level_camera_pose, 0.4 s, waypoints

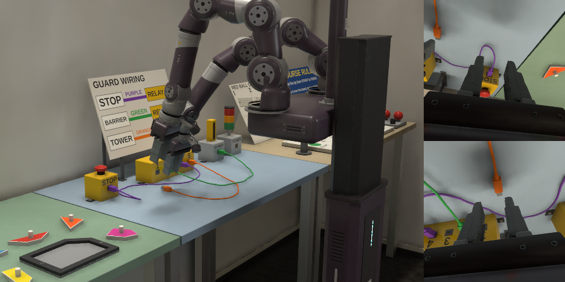R -137 562 1975, -26 95 19, -60 0 -80, 34. L -165 471 1800, -29 95 14, -46 -1 -89, 34. Base. Camera 640, 0 23 97, 100 -1 0
R466640744474595519440500420034 L459618700471595514454499411034 B500500500

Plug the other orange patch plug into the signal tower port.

R464656742473594519440499420034
